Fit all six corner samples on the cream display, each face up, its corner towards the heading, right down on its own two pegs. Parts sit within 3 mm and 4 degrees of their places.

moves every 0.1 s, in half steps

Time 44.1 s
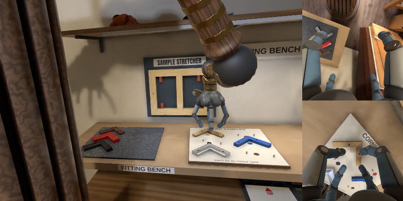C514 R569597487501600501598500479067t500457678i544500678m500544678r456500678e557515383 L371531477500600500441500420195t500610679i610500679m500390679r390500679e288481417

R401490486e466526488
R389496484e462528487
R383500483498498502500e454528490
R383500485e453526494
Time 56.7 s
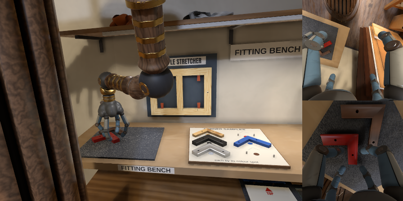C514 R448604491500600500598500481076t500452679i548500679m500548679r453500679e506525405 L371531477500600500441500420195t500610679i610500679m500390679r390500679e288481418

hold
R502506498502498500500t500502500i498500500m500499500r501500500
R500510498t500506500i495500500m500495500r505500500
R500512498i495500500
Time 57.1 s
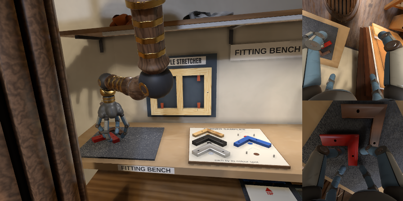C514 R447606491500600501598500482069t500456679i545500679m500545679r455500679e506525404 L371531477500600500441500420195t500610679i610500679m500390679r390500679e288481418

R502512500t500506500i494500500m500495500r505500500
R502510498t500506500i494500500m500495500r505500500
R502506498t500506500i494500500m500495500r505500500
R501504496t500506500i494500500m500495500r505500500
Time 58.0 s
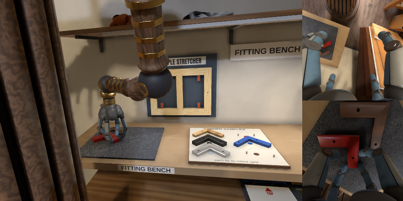C514 R448609491500600501598500482050t500465679i537501680m501535679r465499679e506525405 L371531477500600500441500420195t500610679i610500679m500390679r390500679e288481418

Rt500510497i486499495m499490496r509501496
Rt500510496i486498494m499489495r511501495
Ri487497495
Ri487495495r510502496
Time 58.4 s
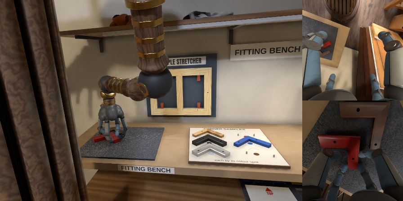C514 R448609491500600501598500482045t500468679i534503679m501533678r467498678e506525405 L371531477500600500441500420195t500610679i610500679m500390679r390500679e288481418

R501496496r509503497
R502490498
R502484498
R506474497i488494495m497491497r509504497
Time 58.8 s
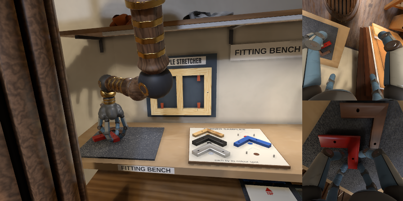C514 R448607491500600501598500482045t500468679i534503679m502533678r467498678e506525404 L371531477500600500441500420195t500610679i610500679m500390679r390500679e288481418

R516466496
R536460495e519502491
R558462493i488493495m496491496r509505496e526506483
R585470489e528510466
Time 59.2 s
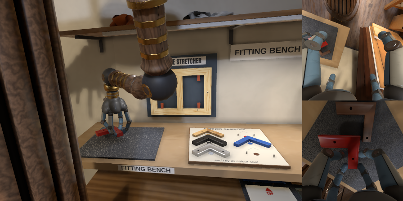C514 R455599491500600501598500482045t500468679i534503679m502533678r467498678e509527400 L370531477500600500441500420195t500610679i610500679m500390679r390500679e288481418

R605480486
R617490487498500500500i488492495
R621498484
R625500484e519510461
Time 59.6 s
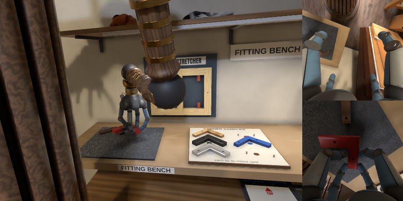C514 R479597488499600501598501482045t500468679i534502679m502533678r468498678e513530389 L371531477500600500441500420195t500610679i610500679m500390679r390500679e288481418

R625500486e520506469
R625500488i488491495m495492497r508506497e519504475
R623500486e520500481
R625498486e525498487
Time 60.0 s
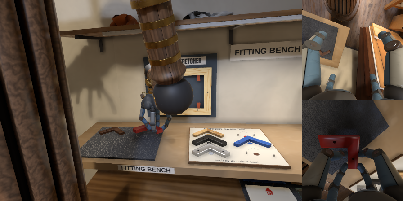C514 R506597486499600501598501482045t500468679i534502679m502533678r467499678e517532381 L371531477500600500441500420195t500610679i610500679m500390679r390500679e288481418

R625498486e529496490
R625498486
R623498486
R623500486
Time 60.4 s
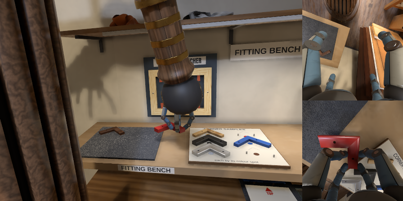C514 R534597483500600500598501482045t500468679i534502679m502533678r467499678e523531379 L371531477500600500441500420195t500610679i610500679m500390679r390500679e288481418

R623500484t501508497m494491497r509507496e551484504
R625498486
R623498486
R623498486
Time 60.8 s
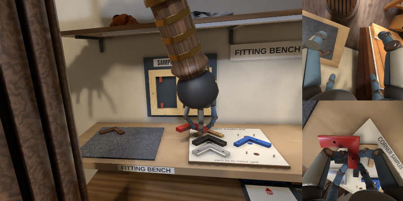C514 R561597481500600500598500482045t500468679i534502679m502533678r467499678e534527380 L371531477500600500441500420195t500610679i610500679m500390679r390500679e288481417

R623498486e564472512
R623500486e568468513
R623502484500500500500
R623504486t501508496m493491496
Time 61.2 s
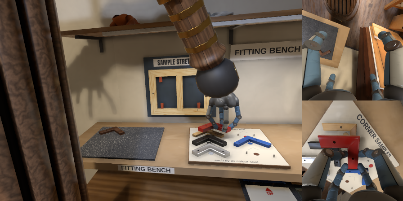C514 R588598478499600500598501482045t500468679i534502679m502533678r467499678e547521383 L371531477500600500441500420195t500610679i610500679m500390679r390500679e288481417

R621508486
R617510487
R607510486e558448531
R587510489e548452530
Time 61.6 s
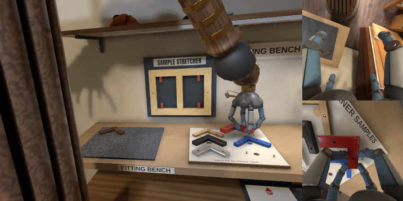C514 R614600476499600499598501482045t500468678i534502679m502533678r467499678e560510389 L371530477500600500441500420195t500610679i610500679m500390679r390500679e288481417

R565508492
R538506495
R516502496
R503502496
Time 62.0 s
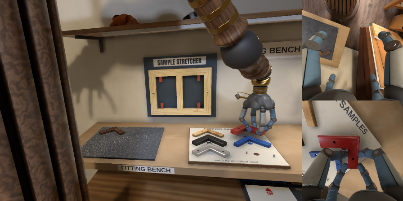C514 R624602475499600500598501482045t500468678i534502679m502533678r467499678e565505393 L371530477500600500441500420195t500610679i610500679m500390679r390500679e288481417

hold
hold
hold
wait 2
R498496498
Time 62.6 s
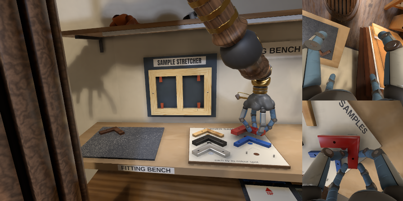C514 R624602475500600500598500482045t500468678i534502679m502533678r467499678e565505393 L371530477500600500441500420195t500610679i610500679m500390679r390500679e288481417

R496496499
hold
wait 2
R498500498
R498504500
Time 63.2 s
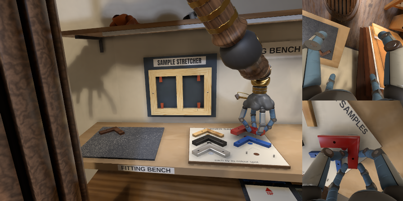C514 R624602475500600500598500482045t500468678i534502679m502533678r467499678e565505393 L371530477500600500441500420195t500610679i610500679m500390679r390500679e288481417

R496508501
R498508500
R498508498
R500506498
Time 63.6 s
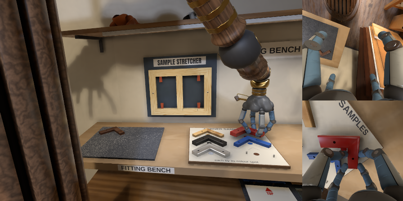C514 R624605475500600500598500482045t500468678i534502679m502533678r467499678e565505395 L371530477500600500441500420195t500610679i610500679m500390679r390500679e288481417

R500506498
R500508498
R499508496
R500506498
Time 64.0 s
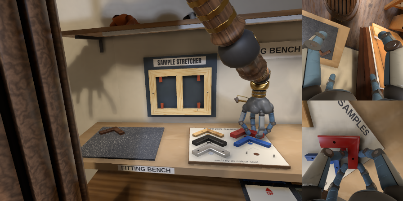C514 R624607475500600500598500482045t500468678i534502679m502533678r467499678e565504396 L371530477500600500441500420195t500610679i610500679m500390679r390500679e288481417

R498504498
hold
R498502496
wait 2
Rt501504498i494496497m496495498r504504498
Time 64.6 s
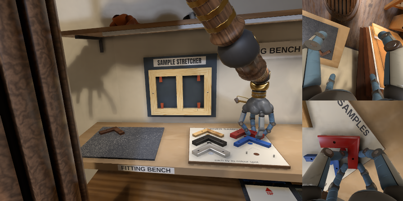C514 R624607476500600500598500482046t500467678i535503678m502534678r467498678e564504396 L371531477500600500441500420195t500610679i610500679m500390679r390500679e288481417

R499500496t500499500i499500500m500499500r501500500
R499498496i501500500m500501500r499500500
Rt500499500i501499500m499502500r498500500
R498492498t500498500i502499500m499502500r497501500
R498484498t500497500i503499500m499503500r497501500
R498474498t500490500i509498500m499509500r492501500
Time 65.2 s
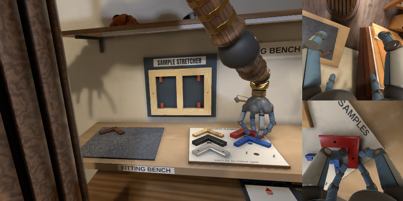C514 R624606476500600500598500482051t500465679i537503679m502536678r464498678e564505395 L371530477500600500441500420195t500610679i610500679m500390679r390500679e288481417

R496468499t500492500i508498500m499509500r493501500
R484466500i505498500m499505501r494501501
R468468504i501499500
R445476511e482522484
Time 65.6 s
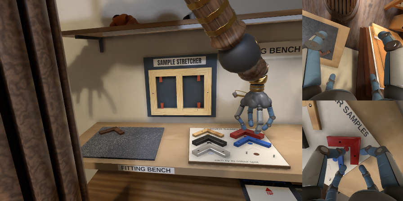C514 R620599476500600500598500482067t500457679i544500679m501544679r457499679e563508391 L371530477500600500441500420195t500610679i610500679m500390679r390500679e288481417

R422482518m499500500e472526485
R400492521e460532489
R390498524e455532494
R384500525e451530498
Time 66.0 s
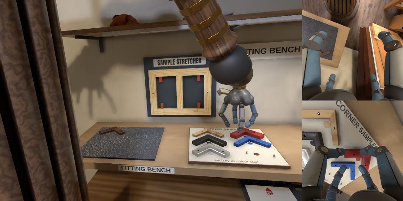C514 R600597481500600500598500482067t500457679i544500679m500543679r457500679e554515387 L371531477500600500441499420195t500610679i610500679m500390679r390500679e288481417

R382500525e452526502
R382500525e454522504
R384500525500500500500e459520507
R384500527e461516511
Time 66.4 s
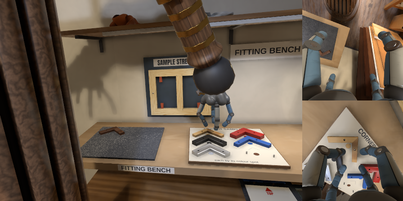C514 R574597487500600500598500482067t500457679i544500679m500544679r457500679e544521387 L371531477500600500441500420195t500610679i610500679m500390679r390500679e288481417

R384500525e463514513
R386500525
R386500525
R386498527
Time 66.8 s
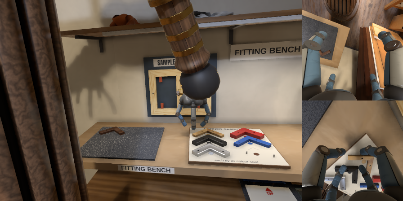C514 R549597493501600500598499482067t500457679i544500679m500544679r457500679e535524389 L371531477500600500441500420195t500610679i610500679m500390679r390500679e288481417

R386500525e475500525
R386500523e477498527
R386498525e476496531
R386498525e477494537
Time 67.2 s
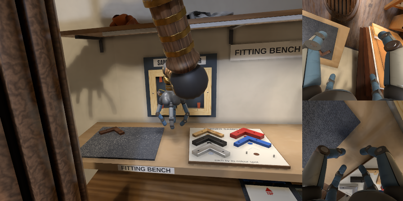C514 R523597499501600500598499482067t500457679i544500679m500544679r457500679e529525395 L371531477500600500441500420195t500610679i610500679m500390679r390500679e288481417

R386498525e475492542
R386500525e473488544
R386500525e472486548
R386500525e470484552
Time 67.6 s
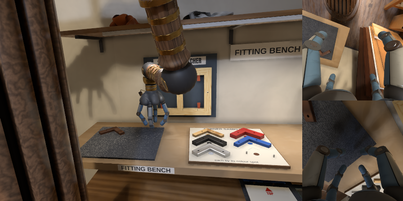C514 R497597505501600500598499482067t500457679i544500679m500544679r457500679e523522404 L371531477500600500441500420195t500610679i610500679m500390679r390500679e288481418

R386504525e465480555
R388508524e459476558
R388514524e453474558
R392516524e449472559
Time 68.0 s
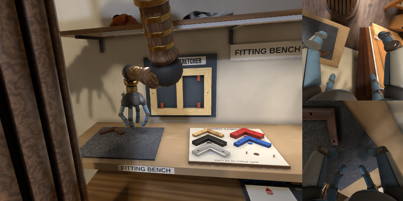C514 R472600511501600499598499482067t500457679i544500679m500544679r457500679e513517416 L371531477500600500441500420195t500610679i610500679m500390679r390500679e288481418

R400516523e445470556
R417516517e449472545
R439514512e458478534
R467510506
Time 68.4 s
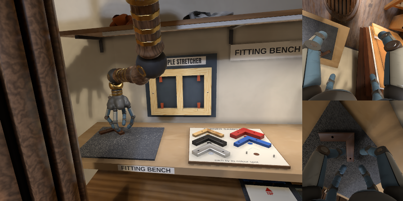C514 R453604516501600499598499482067t500457679i544500679m500544679r457500679e502512426 L370531477500600500441500420195t500610679i610500679m500390679r390500679e288481418

R488504502
R498502498
hold
hold
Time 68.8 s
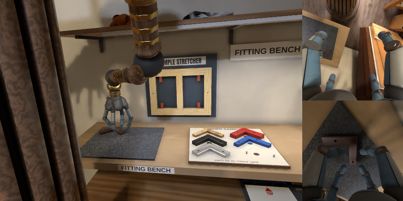C514 R451605516500600500598500482067t500457679i544500679m500544679r457500679e501511427 L371531477500600500441500420195t500610679i610500679m500390679r390500679e288481418

hold
hold
hold
R504498498
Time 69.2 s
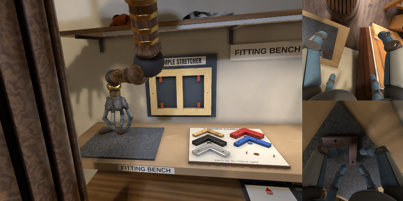C514 R451605516500600500598500482067t500457679i544500679m500544679r457500679e501511427 L370531477500600500441500420195t500610679i610500679m500390679r390500679e288481418

R506498497
hold
hold
hold
R502504498t500505500i495500500m500495500r505500500
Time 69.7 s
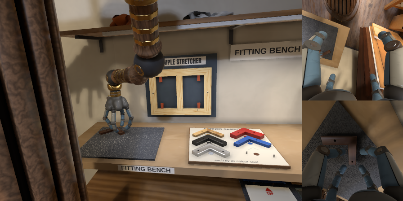C514 R451605516500600500598500482067t500457679i544500679m500544679r457500679e501511427 L371531477500600500441500420195t500610679i610500679m500390679r390500679e288481418

R502510498
R500514498i495500500m500495500r506500500
R502516498t500505500i495500500m500494500r506500500
R502514498i495500500m500495500r506500500
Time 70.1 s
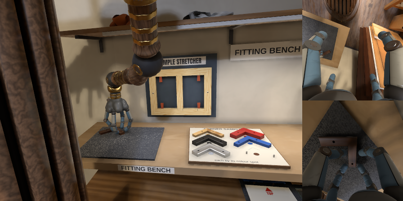C514 R451608516500600500598500482055t500462679i538500679m500538679r463500679e500511427 L371531477500600500441500420195t500610679i610500679m500390679r390500679e288481418

R502508498t500504500i495500500m500494500r506500500
R502504498t500505500i495500500m500494500r506500500
Ri495500500m500494500r506500500
Rt500505500i495500500m500499500r503500500
